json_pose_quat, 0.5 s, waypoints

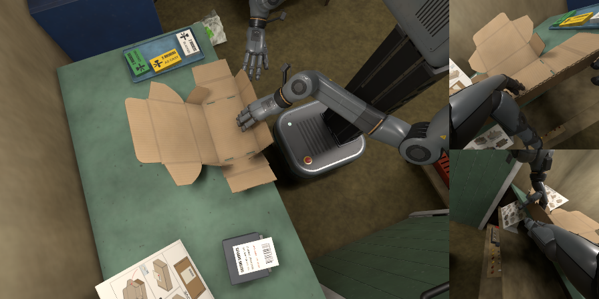R 372 -239 781, 14 21 -97, 50 83 25, 27, tips 58 103 74, 33 143 97, 6 150 105, -22 144 97. L 467 -26 816, 6 -8 -100, -100 0 -6, 96, tips 17 13 122, 29 -106 123, 6 -107 124, -18 -107 121. Base. Camera 699 296 1657, -10 -28 -96, -93 36 -1
{"right": {"position": [0.372, -0.239, 0.781], "rotation": [0.037, 0.267, 0.955, 0.122], "gripper": 0.027, "thumb": [0.058, 0.103, 0.074], "index": [0.033, 0.143, 0.097], "middle": [0.006, 0.150, 0.105], "ring": [-0.022, 0.144, 0.097]}, "left": {"position": [0.467, -0.026, 0.816], "rotation": [0.007, 0.705, -0.708, 0.046], "gripper": 0.096, "thumb": [0.017, 0.013, 0.122], "index": [0.029, -0.106, 0.123], "middle": [0.006, -0.107, 0.124], "ring": [-0.018, -0.107, 0.121]}, "base": [0.000, 0.000, 0.000]}

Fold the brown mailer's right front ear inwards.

{"right": {"position": [0.444, -0.244, 0.815], "rotation": [0.018, 0.178, 0.980, 0.087], "gripper": 0.026, "middle": [0.006, 0.153, 0.101], "ring": [-0.022, 0.143, 0.099]}, "left": {"position": [0.467, -0.025, 0.803], "rotation": [0.026, 0.703, -0.710, 0.030], "thumb": [0.017, 0.012, 0.122], "index": [0.029, -0.106, 0.124], "middle": [0.006, -0.107, 0.126], "ring": [-0.018, -0.106, 0.121]}, "base": [0.000, 0.000, -0.001]}
